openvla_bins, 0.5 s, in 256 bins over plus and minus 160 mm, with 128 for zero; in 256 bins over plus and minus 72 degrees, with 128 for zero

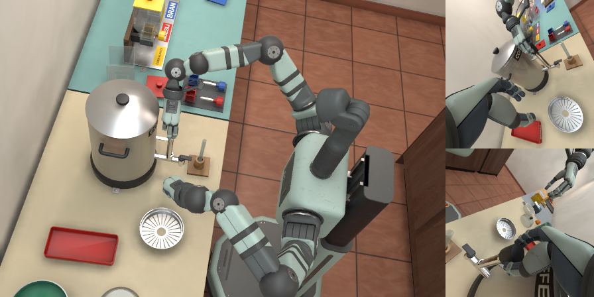R -161 -63 1610, -15 52 84, -6 84 -53, 38, tips 13 14 105, 20 65 105, 5 65 106, -8 34 55. L -131 135 1403, -16 51 84, 54 76 -36, 36, tips 13 -15 105, 20 -63 105, 5 -64 105, -9 -34 56. Base. Camera 1612, 15 -52 -84

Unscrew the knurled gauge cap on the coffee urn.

128 129 128 111 183 217 121 128 128 128 128 128 128 128 128 128 128 128 128 128 128 128 128 128 128 114 128 128 128 128 128 128 128 128 128 128 128 128 128 128 128
